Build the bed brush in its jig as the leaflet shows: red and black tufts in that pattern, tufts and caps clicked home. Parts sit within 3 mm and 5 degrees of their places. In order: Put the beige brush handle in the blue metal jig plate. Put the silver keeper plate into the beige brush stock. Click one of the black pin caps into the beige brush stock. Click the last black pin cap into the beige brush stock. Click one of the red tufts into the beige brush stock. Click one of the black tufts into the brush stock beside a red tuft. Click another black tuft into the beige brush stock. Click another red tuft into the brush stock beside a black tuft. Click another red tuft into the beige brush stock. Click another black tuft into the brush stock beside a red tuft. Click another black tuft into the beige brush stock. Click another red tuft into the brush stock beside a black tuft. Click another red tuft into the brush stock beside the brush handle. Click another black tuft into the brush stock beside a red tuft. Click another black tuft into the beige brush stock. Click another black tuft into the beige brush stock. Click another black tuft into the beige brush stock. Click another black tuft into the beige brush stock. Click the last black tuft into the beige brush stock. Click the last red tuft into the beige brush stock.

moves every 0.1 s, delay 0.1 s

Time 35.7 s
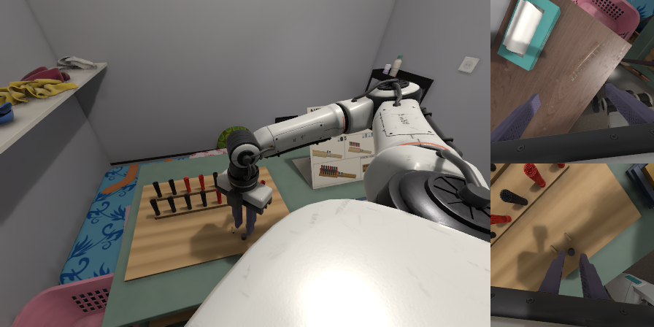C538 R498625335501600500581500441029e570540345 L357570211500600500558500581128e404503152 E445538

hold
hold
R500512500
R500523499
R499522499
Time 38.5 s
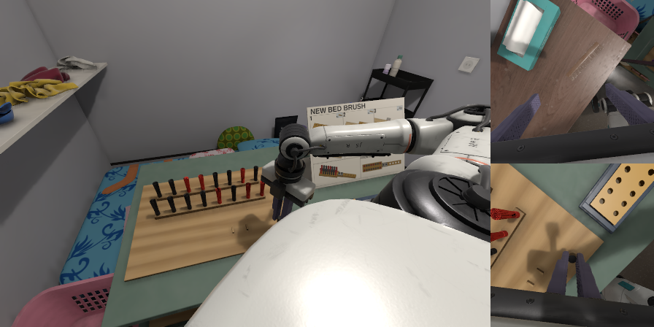C538 R524624341499600500568501427015e600544321 L357570211500600500558500581128e404503152 E445538

R561492517500512499500
R561493516500512499500e516501459
R560493516500512499500e512502464
R560494516500513499500e508500471
R560495516500513499500e505499478
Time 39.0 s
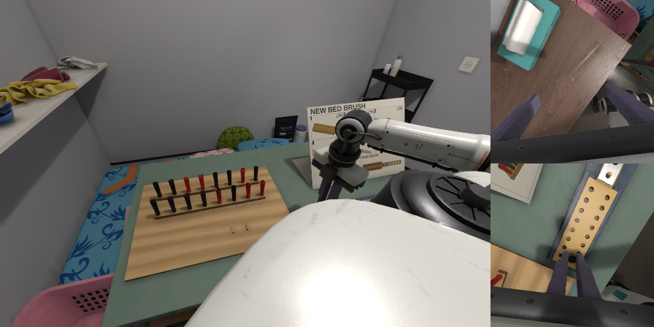C538 R561620351499600500548501412015e612546295 L357570211500600500558500582128e404503152 E445538

R559497516500512499500e504498483
R557499515501511499500e502497490
R548503513501509499500e501500494
R536508510500507499500e500502499
R521512506500504498500e499504503
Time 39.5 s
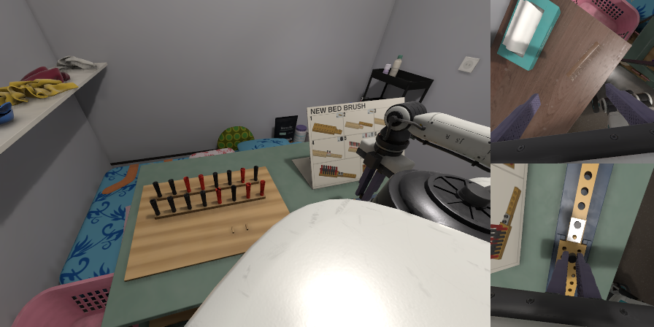C538 R592619358499600500528500404015e614546286 L357570211500600500558500582128e404503152 E445538

R508513503
R501508501501501499500
hold
hold
hold
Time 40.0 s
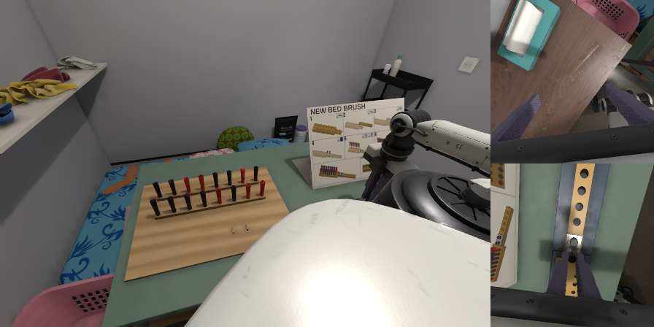C538 R598624360500600500524500403015e614547287 L357570211500600500558500581128e404503152 E445538

R500503501
R500506501
R500507501
R500508500
R500508500
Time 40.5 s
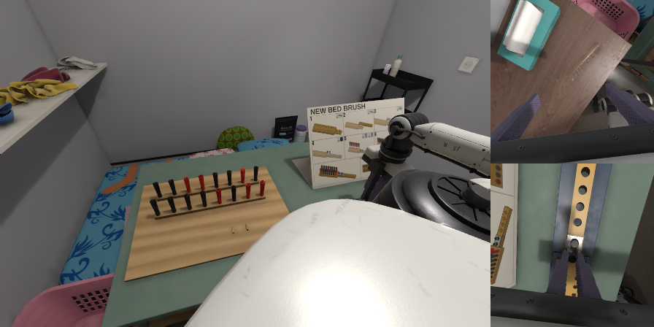C538 R598626360500600500524500403015e614548287 L357570211500600500558500582128e404503152 E445538

R500508500
R500508500
R500507500
R500507500
hold
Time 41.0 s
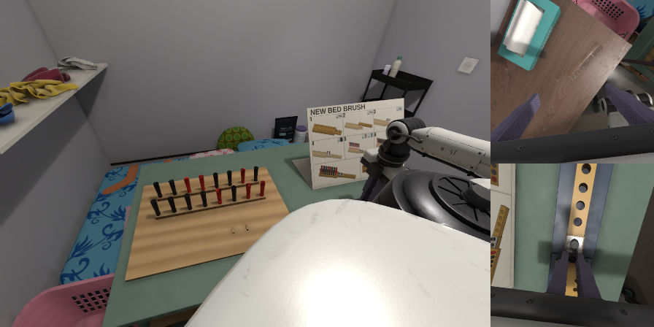C538 R598629360501600501524500403015e614549288 L357571211500600500558500581128e404503152 E445538

R500503500
R500500500
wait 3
R500500500500500500519
hold
hold
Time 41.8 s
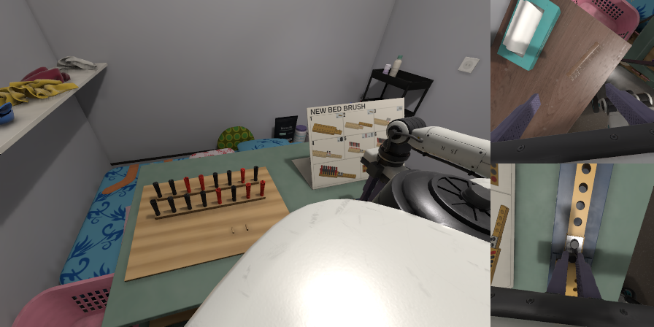C538 R598628360500600500524500403015e614548288 L357570211500600500558500582128e404503152 E445538

hold
hold
hold
R499495500
R498486501e500500500
R487480502
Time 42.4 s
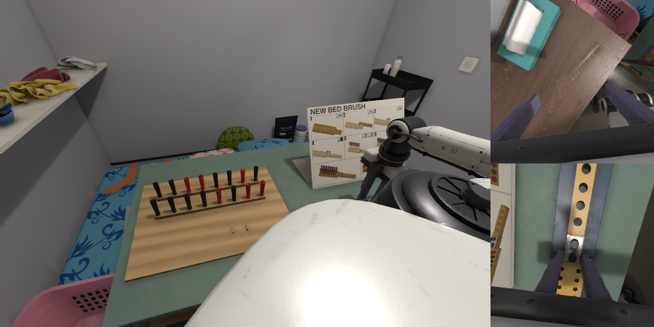C538 R598628360500600500524500403034e614548287 L357570211500600500558500581128e404503152 E445538

R469479505
R453481508e496496521
R442485510e492500531
R437488511e489498537
R436490511e485498541
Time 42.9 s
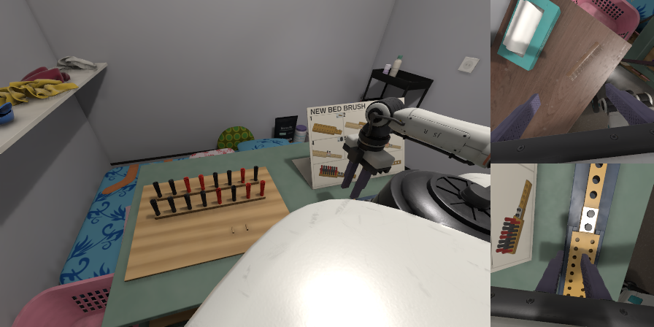C538 R578617364501600501524500403034e612546296 L357570211500600500558500582128e404503152 E445538

R436491511e481497543
R436492511e476495545
R436494511e471496545
R436495511
R439496511
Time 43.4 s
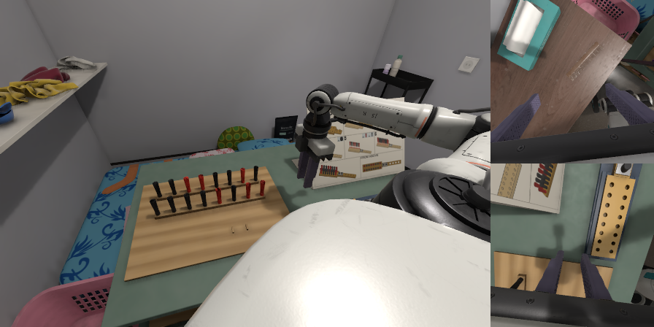C538 R543612370501600500524500403034e599544321 L357570211500600500558500581128e404503152 E445538

R444499510
R454503508
R468508505
R483514503
R494519501
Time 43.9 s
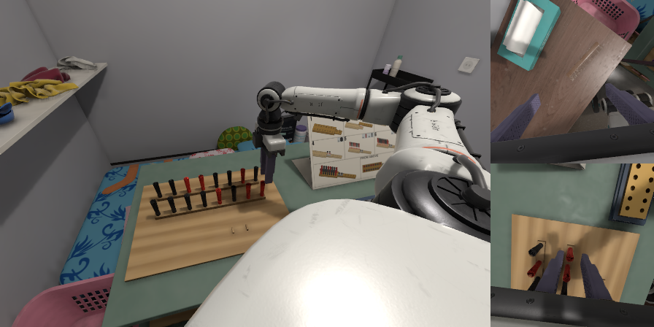C538 R516613375501600500524500403034e581540339 L357571211500600500558500581128e404503152 E445538

R499519500
R501517500
R500512501
hold
R500501500
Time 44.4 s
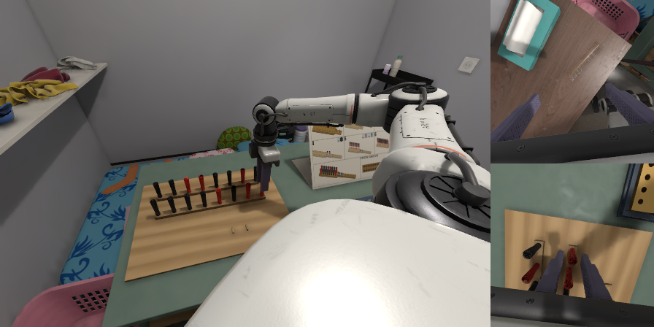C538 R514622375501600500524500403034e579540340 L357571211500600500558500581128e404503152 E445538

hold
hold
hold
R500500500500500500479
hold
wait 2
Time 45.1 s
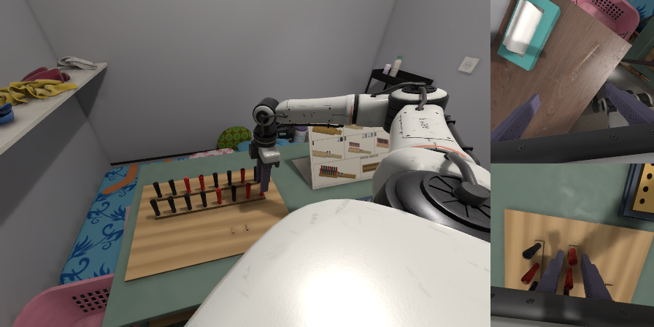C538 R514623375500600500524500403028e579540340 L357571211500600500558500582128e404503152 E445538

R500498500
R500490500
R502481500500500500496
R510478498
R521479496
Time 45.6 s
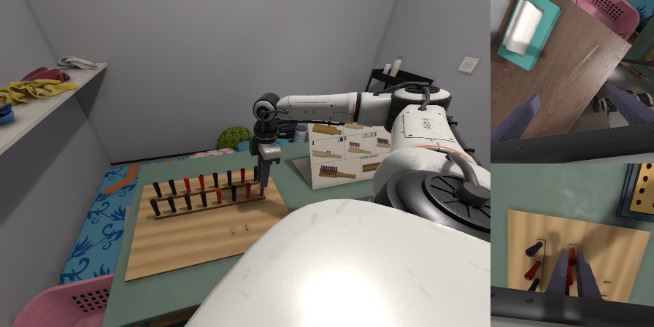C538 R514618375500600501524500403016e580540340 L357571211500600500558500582128e404503152 E445538

R539482493e531507475
R556486491e540511465
R564490489e541510458
R566492489e536508456
R566495489e531507455
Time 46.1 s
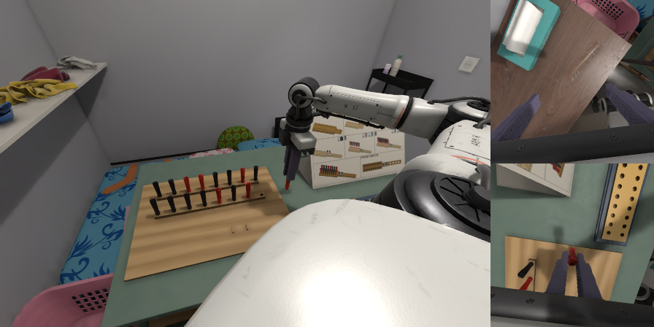C538 R538608371499600501524501403016e597543324 L357570211500600500558500582128e404503152 E445538

R566496489e527507453
R567498488e522505454
R565502489e516504459
R557507491
R545512493
